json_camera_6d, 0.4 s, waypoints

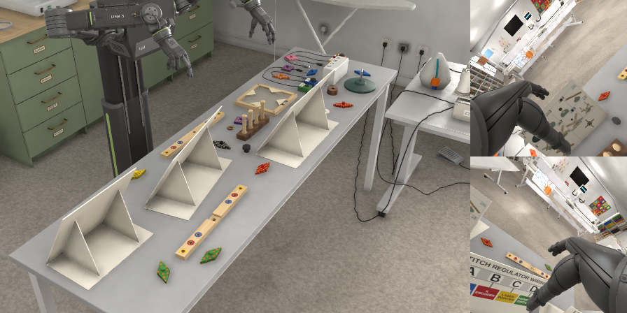R -189 -287 1802, 1 82 57, 77 35 -53, 81, tips 13 -11 103, 20 89 104, 5 90 105, -8 33 58, -18 32 54. L 99 -455 2059, 1 82 57, -77 -35 52, 81, tips 13 11 103, 20 -89 104, 5 -90 105, -9 -34 56, -18 -33 51. Base. Camera 1249, -1 -83 -56
{"right": {"position": [-0.189, -0.287, 1.802], "rotation": [0.633, -0.441, 0.636, 0.774, 0.354, -0.525], "gripper": 0.081, "thumb": [0.013, -0.011, 0.103], "index": [0.020, 0.089, 0.104], "middle": [0.005, 0.090, 0.105], "ring": [-0.008, 0.033, 0.058], "little": [-0.018, 0.032, 0.054]}, "left": {"position": [0.099, -0.455, 2.059], "rotation": [-0.633, 0.441, -0.636, -0.774, -0.354, 0.525], "gripper": 0.081, "thumb": [0.013, 0.011, 0.103], "index": [0.020, -0.089, 0.104], "middle": [0.005, -0.090, 0.105], "ring": [-0.009, -0.034, 0.056], "little": [-0.018, -0.033, 0.051]}, "base": [0.000, 0.000, 0.000]}

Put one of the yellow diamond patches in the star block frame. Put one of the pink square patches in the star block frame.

{"right": {"position": [-0.186, -0.290, 1.804], "rotation": [0.633, -0.440, 0.637, 0.774, 0.354, -0.525], "gripper": 0.081, "thumb": [0.013, -0.010, 0.103], "index": [0.020, 0.089, 0.104], "middle": [0.005, 0.090, 0.105], "ring": [-0.008, 0.034, 0.056], "little": [-0.018, 0.033, 0.051]}, "left": {"position": [0.102, -0.457, 2.062], "rotation": [-0.633, 0.439, -0.638, -0.774, -0.354, 0.525], "gripper": 0.081, "thumb": [0.013, 0.010, 0.103], "index": [0.019, -0.089, 0.104], "middle": [0.005, -0.090, 0.105], "ring": [-0.009, -0.034, 0.056], "little": [-0.018, -0.033, 0.050]}, "base": [0.005, -0.015, -0.036]}
